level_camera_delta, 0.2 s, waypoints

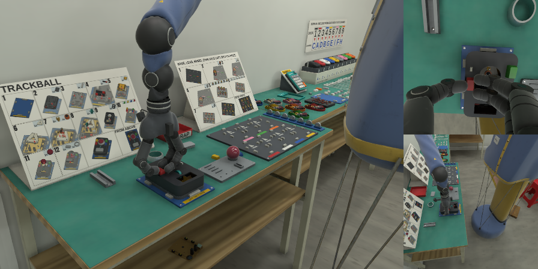R -103 438 792, 0 100 0, 71 0 71, 10, tips 0 -17 158, 15 15 160, -15 15 160. Camera 483, 1 38 92, 100 -3 0

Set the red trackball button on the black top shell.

R500500500500500500498t500499500i500499500m500499500
